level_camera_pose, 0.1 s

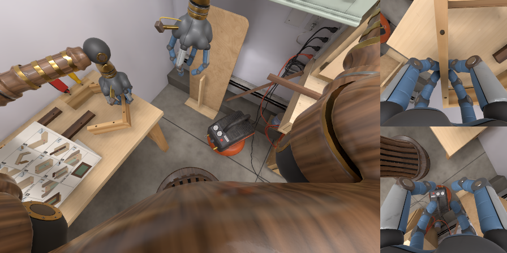R -18 415 454, -21 97 -8, 41 16 90, 55, tips 0 -37 179, 38 0 179, 0 38 179, -38 0 179. L -347 625 443, -9 100 -2, -54 -6 -84, 20, tips 0 21 177, 19 -4 176, 3 -18 177, -19 4 177. Base. Camera 744, 0 91 42, 100 0 0
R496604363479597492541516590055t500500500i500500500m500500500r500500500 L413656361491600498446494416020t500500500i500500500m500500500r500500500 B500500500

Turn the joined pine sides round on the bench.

Ri501500500 L412656364491600497459493409005t502483489i482517489m484521487r521483486
